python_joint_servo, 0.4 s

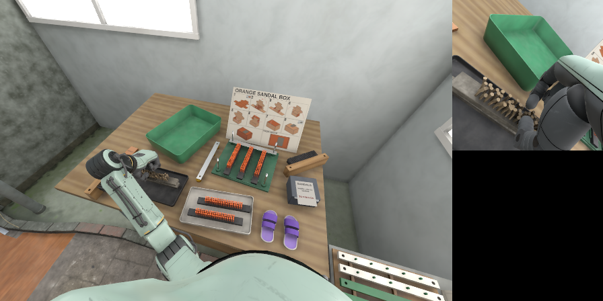R joints -74 28 102 -36 -107 42, 345 533 144, 4 -4 -100, 97 23 3, 6, tips 23 39 129, 24 73 131, 8 54 75, -14 52 68. Torso joints 605. Base. Head 28 48. Camera 100 38 784, 59 31 -74, 47 -88 0
arm.servo_j([-1.294, 0.495, 1.775, -0.631, -1.864, 0.731])
arm.gripper.move(0.006)
arm.move_thumb(0.023, 0.039, 0.129)
arm.move_index(0.024, 0.073, 0.131)
arm.move_middle(0.008, 0.054, 0.075)
arm.move_ring(-0.014, 0.052, 0.068)
torso.move(0.605)
base.move(0.000, 0.000, 0.000)
head.move(0.488, 0.837)

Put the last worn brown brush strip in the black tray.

arm.servo_j([-1.368, 0.502, 1.556, -0.664, -1.791, 1.015])
arm.gripper.move(0.000)
arm.move_thumb(0.025, 0.052, 0.122)
arm.move_index(0.026, 0.061, 0.125)
